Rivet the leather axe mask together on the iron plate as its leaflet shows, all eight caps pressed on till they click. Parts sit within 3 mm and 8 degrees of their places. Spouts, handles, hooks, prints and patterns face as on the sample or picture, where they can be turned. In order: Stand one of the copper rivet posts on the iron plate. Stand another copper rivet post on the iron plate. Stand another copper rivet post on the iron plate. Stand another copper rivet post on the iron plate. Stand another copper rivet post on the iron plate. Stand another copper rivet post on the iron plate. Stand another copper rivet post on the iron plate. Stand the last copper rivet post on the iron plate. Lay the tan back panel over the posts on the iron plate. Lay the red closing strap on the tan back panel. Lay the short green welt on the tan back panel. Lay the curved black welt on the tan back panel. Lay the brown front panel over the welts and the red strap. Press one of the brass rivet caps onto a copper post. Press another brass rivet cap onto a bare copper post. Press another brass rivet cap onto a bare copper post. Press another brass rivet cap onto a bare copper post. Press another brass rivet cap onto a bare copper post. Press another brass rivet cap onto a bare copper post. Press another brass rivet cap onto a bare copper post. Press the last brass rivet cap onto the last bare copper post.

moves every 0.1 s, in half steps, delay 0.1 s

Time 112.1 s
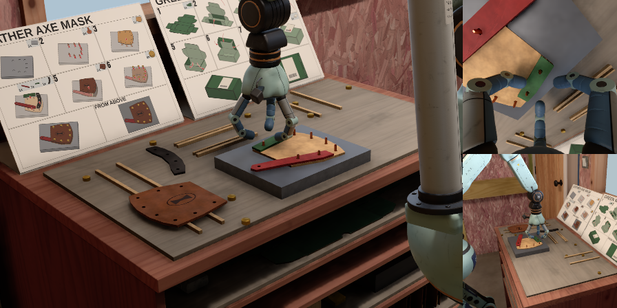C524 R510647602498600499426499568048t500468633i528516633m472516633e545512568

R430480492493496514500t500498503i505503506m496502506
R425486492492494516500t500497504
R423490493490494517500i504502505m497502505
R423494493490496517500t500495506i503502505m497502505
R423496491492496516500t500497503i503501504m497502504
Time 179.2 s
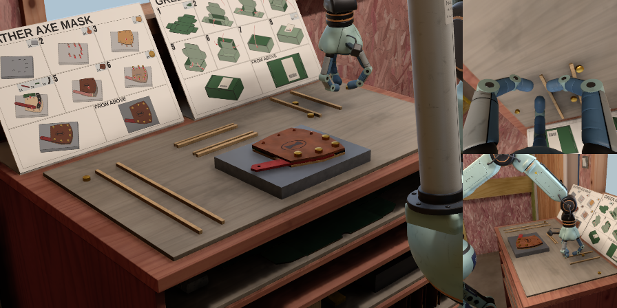C524 R557645664505600503404504528025t500480633i517510632m482510632e567528596

R524512598504500498500
R522512595504500498500
R521512587504500498500
R517512573504500498500
R513512553
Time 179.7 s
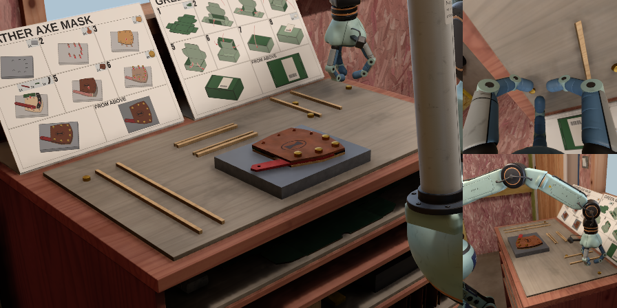C524 R563648690506600504404505528025t500480633i517510632m482510632e572551608

R508512536
R503506518
R500502506502500499500
hold
hold
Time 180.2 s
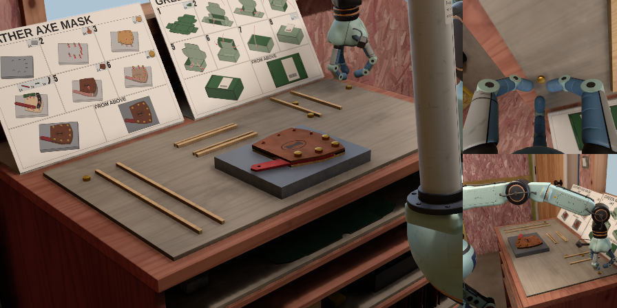C524 R566650698507600505404505528025t500480633i517510632m482510632e574565612

R498514501
R498526501
R498528501
R500524500
R500518500
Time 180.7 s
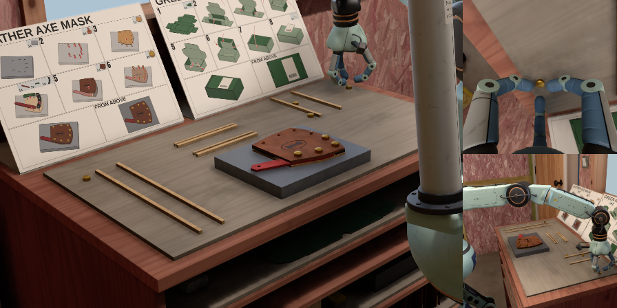C524 R565654698507600506404505528025t500480633i517510632m482510632e573568612

R500512500
hold
R500504500
Rt500505500i496498500m504498500
hold
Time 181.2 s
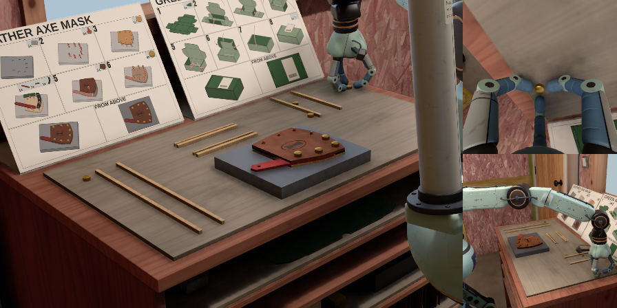C524 R565657698507600506404505528025t500480633i517510632m482510632e573570613

Ri496498500
Rt500504500i496497500m504498500
Rt500504500i496497500m504498500
Rt500504500i496497500m504498500
Rt500499500i500499500m504497500
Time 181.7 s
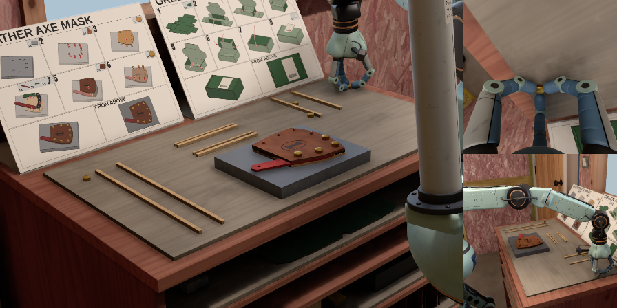C524 R565657698507600506404505528012t500487633i512507633m487508632e573570613

Rt500501498i498499498m502499498
Rt500503497i495497496m504497496
Rt500503498i496499498m502499498
R500500500i497499498m501499499
Rm502499499
